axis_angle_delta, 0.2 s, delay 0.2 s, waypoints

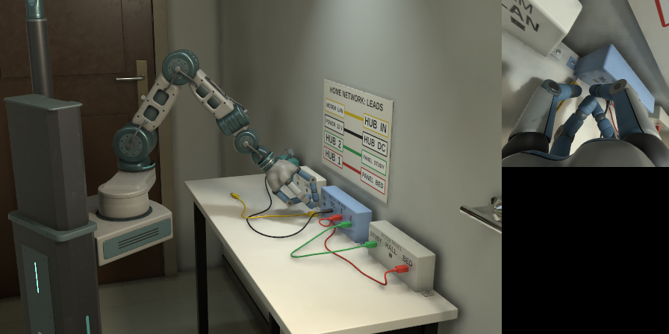R 493 -323 50, 39 -59 -71, -71 -68 18, 25, tips 0 -22 157, 22 0 157, 0 22 157, 12 0 137. Base. Camera -939 -1351 666, 72 63 -28, 66 -75 0

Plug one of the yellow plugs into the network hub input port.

position: -0.8 0.9 -0.6; rotation: 0.98 -0.12 0.13 13.3; gripper: 2.5; thumb: 0.0 0.0 0.0; index: 0.0 0.0 0.0; middle: 0.0 0.0 0.0; ring: -0.1 0.0 0.0
base: 0.0 0.0 0.1
